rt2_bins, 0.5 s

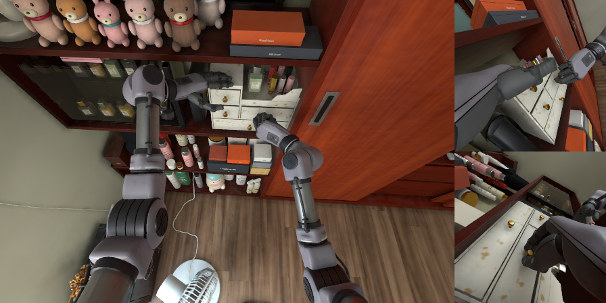R 667 -232 951, 95 -23 -21, 24 97 0, 13, tips 15 31 124, 21 58 126, 5 61 125, -11 40 67, -27 38 59. L 695 -39 1036, 8 -42 -90, -38 82 -42, 60, tips 92 -65 76, 29 -134 107, 5 -145 109, -19 -139 103, -43 -117 92. Base. Head -10 61. Camera 225 -11 1558, 48 -8 -87, -17 -98 0

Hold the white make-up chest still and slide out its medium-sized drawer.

0 128 128 128 128 128 128 255 129 139 124 127 121 126 128 121 125 128 128 126 128 128 127 128 129 125 128 128 128 141 128 128 128 128 129 128 128 136 133 129 135 133 129 131 130 128 128 128 128 128
